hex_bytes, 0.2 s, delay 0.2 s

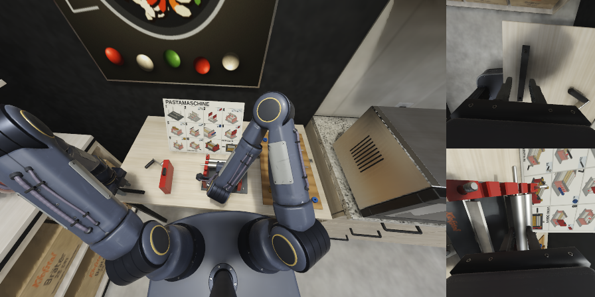R 0 654 347, 6 64 77, 5 -77 64, 24. L -470 700 250, 0 100 0, 10 0 100, 36. Base. Head -3 55. Camera 1595, 0 82 57, 100 0 0

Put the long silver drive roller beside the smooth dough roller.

8027FE7F2800800800A4D800800800800800800AB7800800800800800
